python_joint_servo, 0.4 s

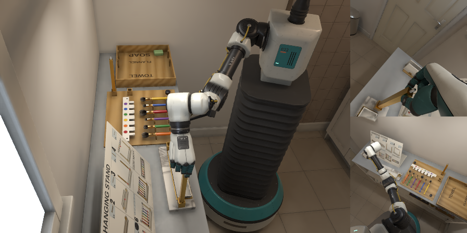R joints 59 15 70 27 -92 -22, 662 -305 223, 3 1 -100, 92 38 3, 1, tips 16 36 123, 16 60 125, 7 45 63, -10 43 56, -21 42 51. Torso joints 345. Base. Camera 1264 -243 1016, -72 -13 -68, -23 97 6
arm.servo_j([1.036, 0.256, 1.226, 0.477, -1.614, -0.392])
arm.gripper.move(0.001)
arm.move_thumb(0.016, 0.036, 0.123)
arm.move_index(0.016, 0.060, 0.125)
arm.move_middle(0.007, 0.045, 0.063)
arm.move_ring(-0.010, 0.043, 0.056)
arm.move_little(-0.021, 0.042, 0.051)
torso.move(0.345)
base.move(0.000, 0.000, 0.000)

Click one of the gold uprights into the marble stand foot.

arm.servo_j([1.020, 0.258, 1.212, 0.483, -1.597, -0.397])
arm.gripper.move(0.000)
arm.move_thumb(0.020, 0.065, 0.110)
arm.move_index(0.022, 0.031, 0.110)
base.move(0.000, 0.000, 0.001)
